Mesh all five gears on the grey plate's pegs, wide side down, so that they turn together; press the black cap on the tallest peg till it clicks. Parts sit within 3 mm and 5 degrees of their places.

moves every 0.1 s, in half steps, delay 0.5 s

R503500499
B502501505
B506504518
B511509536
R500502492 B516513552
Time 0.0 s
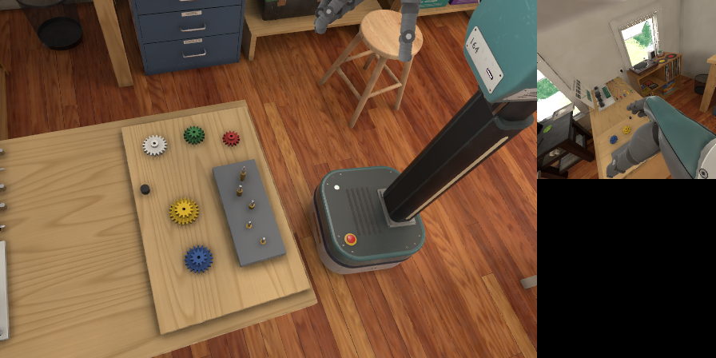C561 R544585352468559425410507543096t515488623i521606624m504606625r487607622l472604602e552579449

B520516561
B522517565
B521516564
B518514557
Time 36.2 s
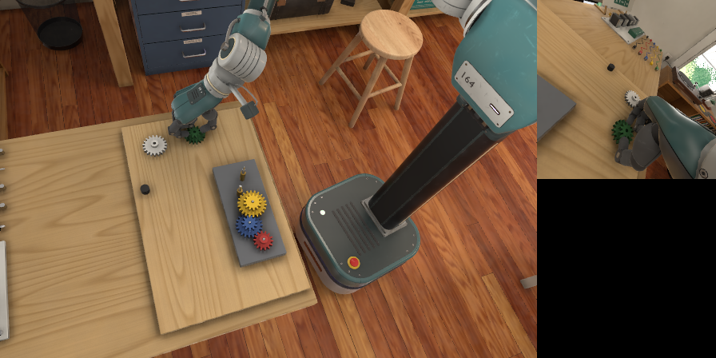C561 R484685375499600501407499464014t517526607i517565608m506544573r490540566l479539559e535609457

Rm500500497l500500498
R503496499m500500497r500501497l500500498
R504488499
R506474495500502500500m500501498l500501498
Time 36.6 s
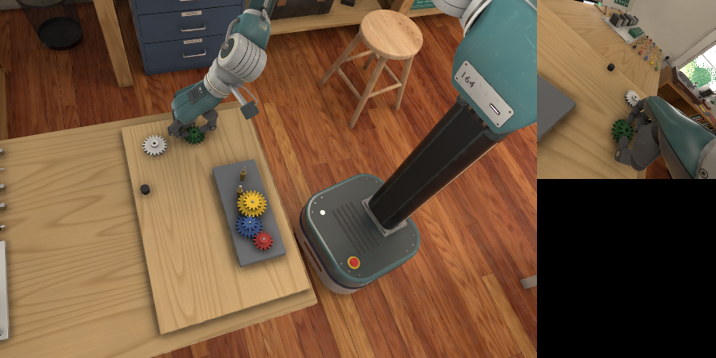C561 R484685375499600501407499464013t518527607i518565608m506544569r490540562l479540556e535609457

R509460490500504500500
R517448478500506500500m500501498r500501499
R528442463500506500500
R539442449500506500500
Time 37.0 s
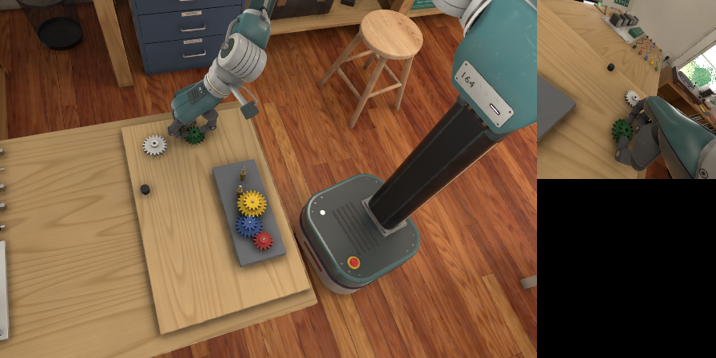C561 R484685375499600501407499464013t518527607i518565608m506544565r490540558l479540553e535609457

R546448439500504500500r499501499l500501500e483476461
R550458434500504500500e479476447
R554466429500506500500
R554474427500506500500
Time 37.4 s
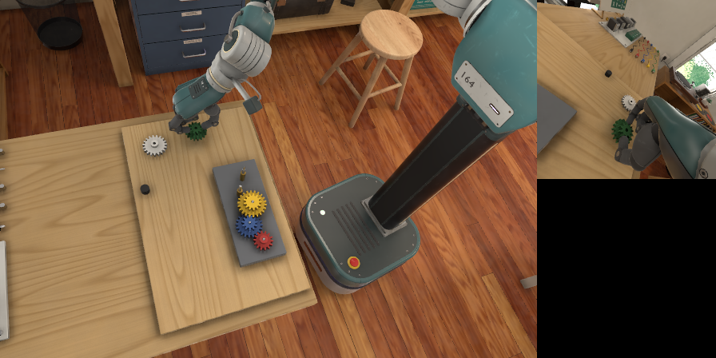C561 R485678373499600500406499467013t518527607i518565608m506545563r490541557l478541551e535606457

R556484427501506498500
R552496432
R546508441500504500500e488498431
R532520458500506500500e492502445
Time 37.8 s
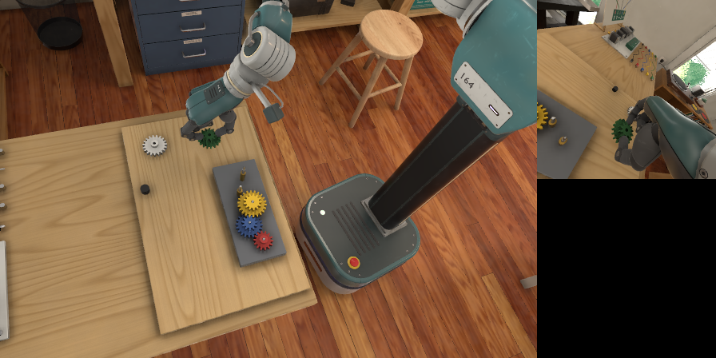C561 R494667361499600500404499470014t518527607i518565608m506545562r490542556l478542551e531602449

R521526473500506500500e495514463
R512526487500504500500
R506520494
R503512499500502500500
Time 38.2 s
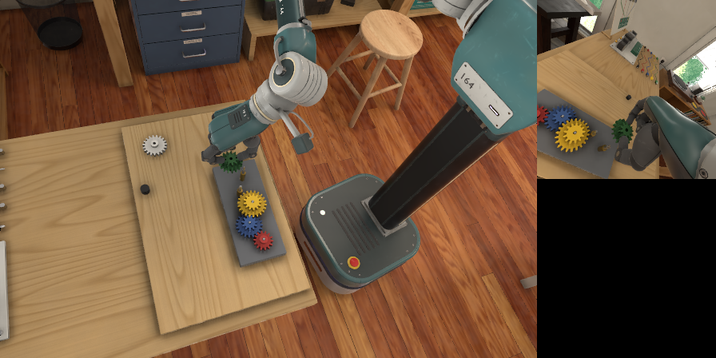C561 R505663345500600500403500474014t518527607i518565608m506545562r490543556l478542551e527601434

hold
hold
hold
hold
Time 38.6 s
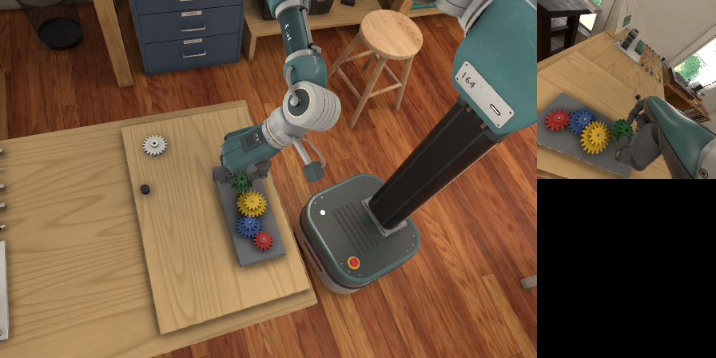C561 R510668339500600500402500478014t518527607i518565608m506545562r490543556l478542551e525603425

R503500499502502501500
R502504501502504501500
R503508499
R503510499
R503510499
R502510501
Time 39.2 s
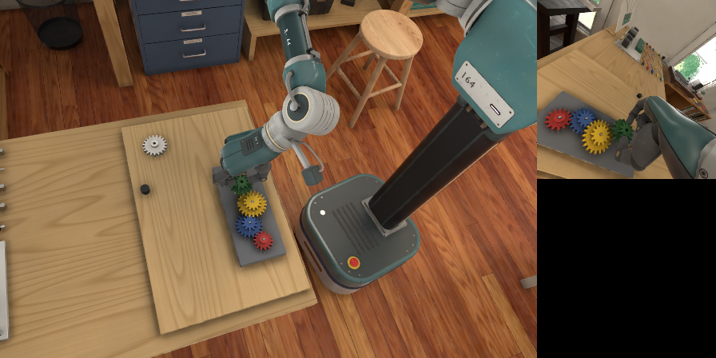C561 R510670338500600500402500479014t518527607i518565608m506545562r490543556l478542551e525604425

R503510499
R504510499
R504510499
R503510499
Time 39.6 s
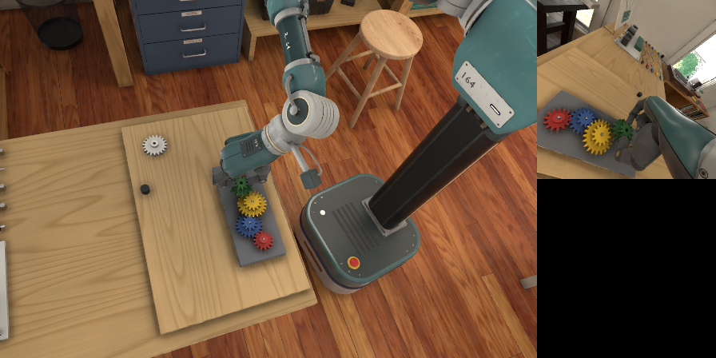C561 R510672338500600501402500481014t518527607i518565608m506545562r490543556l478542551e525605424

R503508499
R503506499
hold
hold
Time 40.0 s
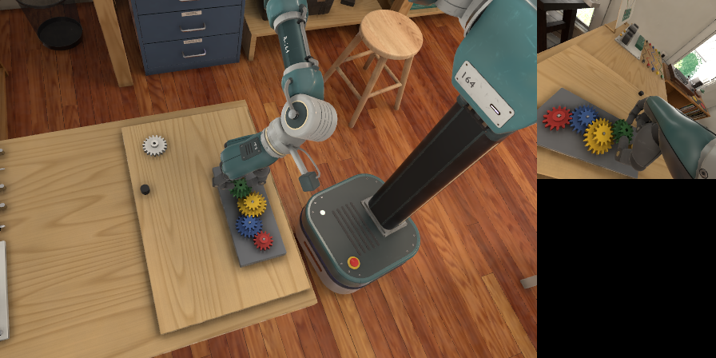C561 R510674339500600501402500481014t518527607i518565608m506545562r490543556l478542551e525606423

hold
hold
Rt500505498i501494498
R503498499t501500500i500499500
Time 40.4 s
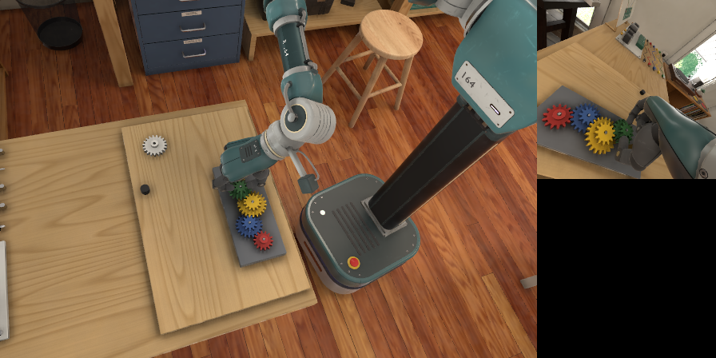C561 R510676339500600501402500481014t518527607i518565608m506545562r490543556l478542551e525607423

Rt500499500i500501500
R504496499499500502500t500498500i500502500
R504488501493500508500t500497500i500503500
R503478503489500515500t499497500i499503500
R498466508485500521500t499496499i499506499m500499505r500500503l501498503e502492528
R488454513483500522500t500504499i500498499m500498512r500498510l501497509e503486537
R467452525485500522500t500504499i500496499l501498508e507486552
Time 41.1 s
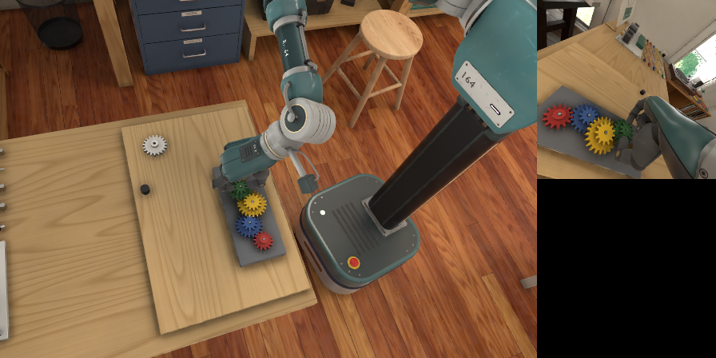C561 R510676339500600501402500481014t518526607i518565608m506545562r490543556l478542551e525607423

R444460537489500522500t500506499i501492498m500500504r500499504l500500503e510488562
R427482546492500520500t500502500i500499500m500500502r500500502l500500501e512500562
R418500550495500517500t500501500i500498500m500500501r500500501e513510559
R415516551501500511500t500498501i500502501e514510548
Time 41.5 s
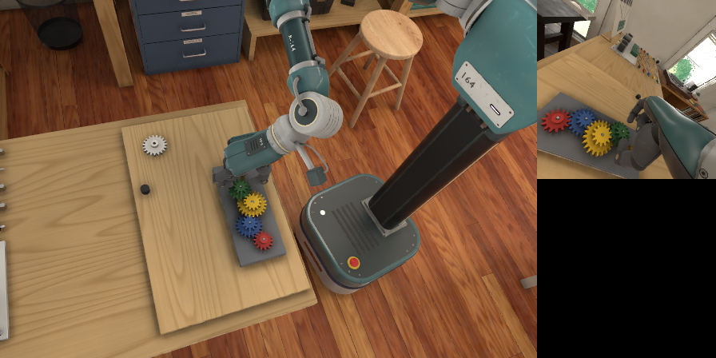C561 R509672339490599494402489481020t517522607i517570608m506545563r490542557l478541552e525606427

R416524549505502506500t500500499i500499500e510504535
R418530548507502498500t500501500i500501500
R421536547509500492500t500501500
R431538541511500485500
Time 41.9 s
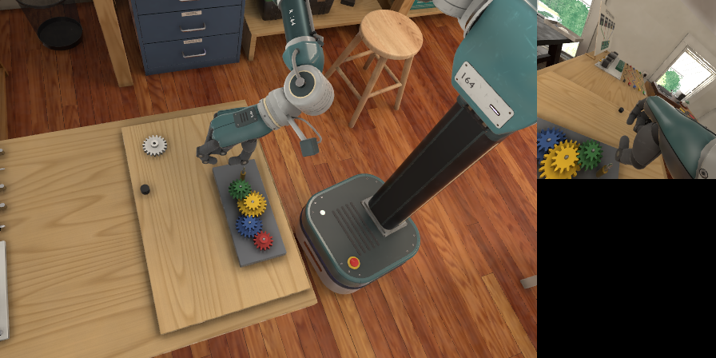C561 R497664346474595485406472483011t517528606i518564607m507543573r490540565l478539559e528604438

R444538533510500480500
R458534520512500476500
R471532514512500474500
R484522505510500476500e489492469
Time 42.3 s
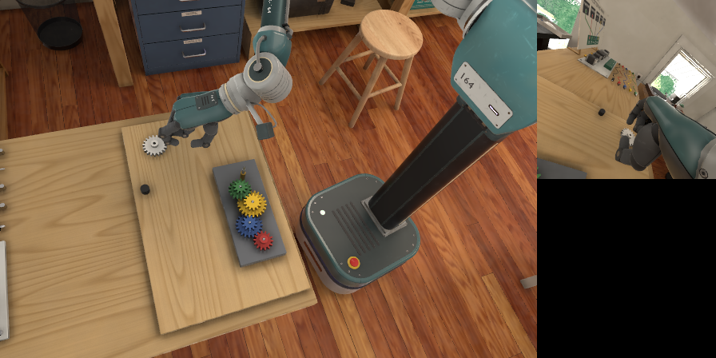C561 R478669357471595487407469482011t517528606i518565607m507543574r490540566l479539559e530605446

R495514503506500481500
R501506498504500489500
hold
R504498499
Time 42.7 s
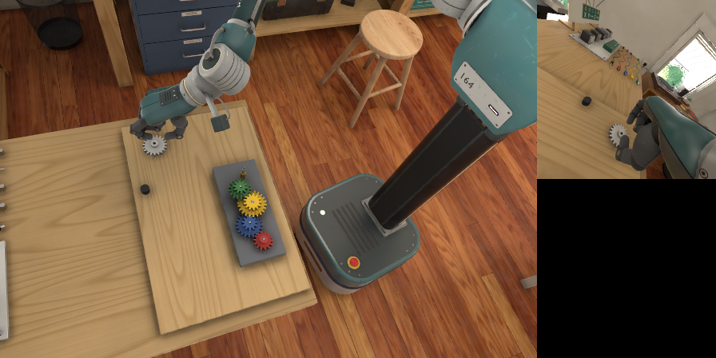C561 R466678366485599495403485480011t517528606i518566607m506543574r490540566l479539559e529606445

hold
R502500501
R503506499
R503514499
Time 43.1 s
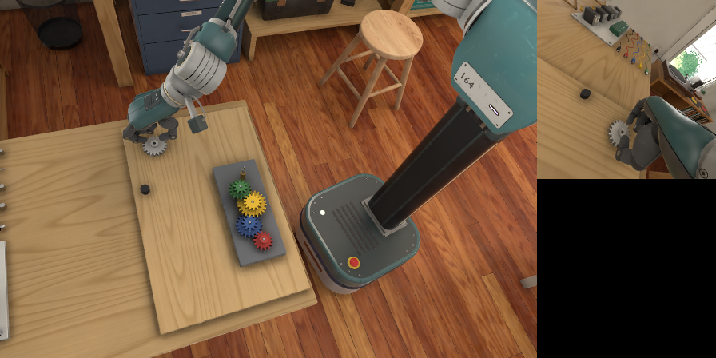C561 R463681367500600500402500480011t517528606i518566607m506543574r490540566l479539559e528605439

R503516499
R503516499
R503512499
R502508501
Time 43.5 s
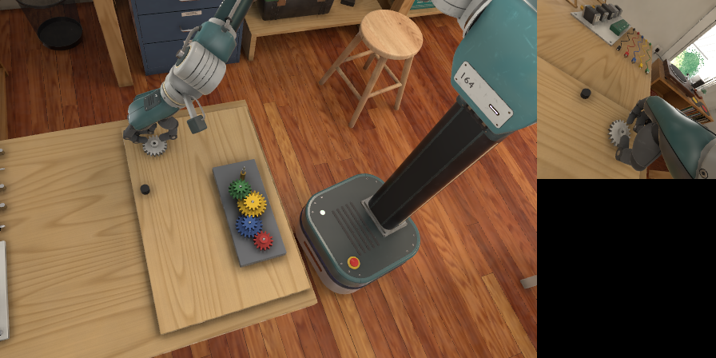C561 R464681367500600500402500480011t517528606i518566607m506543574r490540566l479539559e528605439

hold
hold
Rt500502500i500498501
Rt500505500i500496501
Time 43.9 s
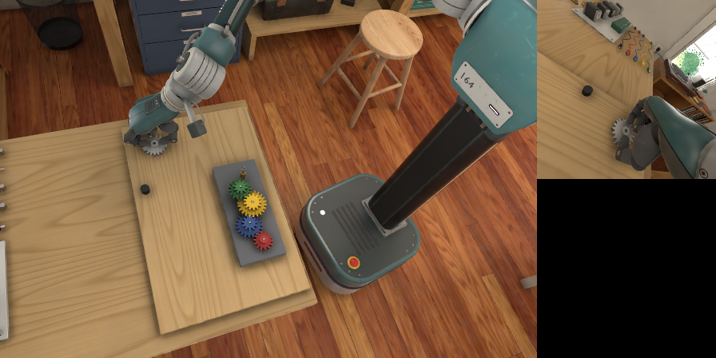C561 R463685366500600500402500480011t517528606i518566607m506543574r490540566l479539559e528607439

R504500499i500496501
R504500499i500496500
Rt500501500i500495500
Rt500497500
Rt501499500i500499500
